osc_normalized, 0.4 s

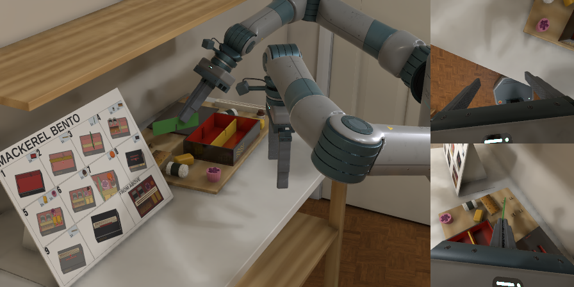R 722 -262 106, 61 28 -74, 42 -91 0, 3. L 516 83 124, 0 0 -100, 0 -100 0, 128. Base. Camera 755 1481 880, -6 -90 -44, -100 7 0

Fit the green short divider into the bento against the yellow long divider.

[-0.438, -0.023, 0.001, 0.000, -0.010, -0.712, 1.00, 0.000, 0.000, 0.000, 0.000, 0.000, 0.000, -1.00, 0.000, 0.000, 0.000]
